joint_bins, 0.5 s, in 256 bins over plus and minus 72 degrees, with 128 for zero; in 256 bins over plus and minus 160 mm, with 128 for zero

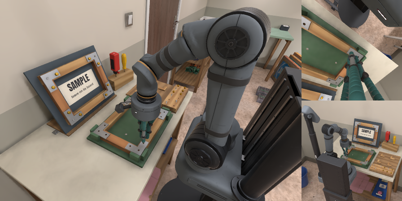R joints -80 90 -1 135 -15 54 78, 306 118 72, 0 -1 -100, -98 20 0, 11. Torso joints 700. Base. Camera 124 487 582, 32 -72 -62, -89 -46 7

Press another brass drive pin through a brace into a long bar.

128 128 129 129 129 126 128 1 128 128 128 128
